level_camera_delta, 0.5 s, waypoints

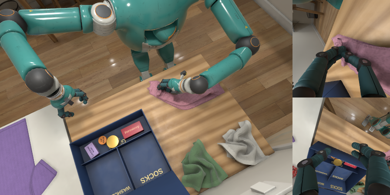R -349 662 244, 0 100 1, 57 -1 82, 52, tips 0 -35 145, 12 34 147, -12 34 147. L 0 820 393, -63 71 32, 62 71 -33, 0, tips 0 6 145, 12 4 144, -12 -4 148. Base. Camera 852, -9 92 38, 100 9 0

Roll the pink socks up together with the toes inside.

R500500500t500500500i500500500m500500500 L514501493500500500500t500484491i500508496m500516492
